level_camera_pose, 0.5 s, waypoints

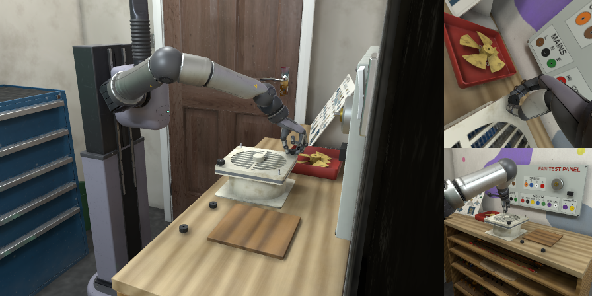R 220 356 1006, 0 100 0, 100 0 0, 15, tips 11 26 104, 20 52 105, 6 54 105, -9 34 51. Base. Camera 463, 0 33 94, 100 0 0
R555589501500600500600500500015t500500500i500500500m500500500r500500500 B500500500

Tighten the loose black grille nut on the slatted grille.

R555589501500600500543500410000t504512497i499494498m499493498r500501497
